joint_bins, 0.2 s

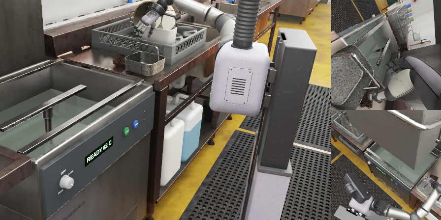R joints 155 83 38 74 -51 -79 -81, 465 -443 376, 30 -7 -95, 42 90 7, 63, tips 13 1 105, 18 77 106, 3 77 106, -11 77 102. Torso joints 738. Camera 92 1183 828, 14 -89 -44, -98 -19 7

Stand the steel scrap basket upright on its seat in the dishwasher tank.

125 127 127 125 136 118 116 201 128 128 128 128 128 128 128 128 128 128 128 128 128
